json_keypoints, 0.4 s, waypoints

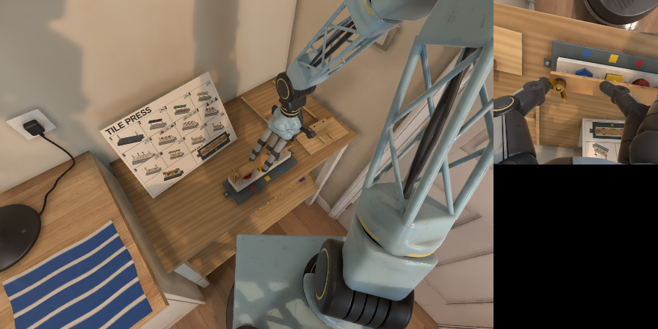R 531 86 931, 0 0 -100, -71 71 0, 77, tips 0 -51 176, 30 124 157, 0 49 178, -30 125 157. Base. Head 1 59. Camera 9 204 1646, 52 1 -85, 2 -100 0
{"arm": {"points": [531.1, 85.8, 1051.0, 565.2, 51.6, 931.0, 496.8, 119.7, 931.0], "thumb": [0.0, -50.9, 176.0], "index": [30.3, 124.3, 157.0], "middle": [0.0, 48.9, 178.0], "ring": [-30.3, 124.7, 156.7]}, "base": [0.0, 0.0, 0.000], "head": [0.022, 1.023]}

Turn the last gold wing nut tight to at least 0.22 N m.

{"arm": {"points": [501.5, 108.4, 1050.5, 532.5, 76.8, 928.9, 464.2, 145.1, 932.1], "thumb": [0.0, -52.4, 176.5], "middle": [0.0, 49.3, 177.8], "ring": [-30.3, 124.8, 156.6]}, "base": [0.3, 0.0, -0.001], "head": [0.022, 1.025]}
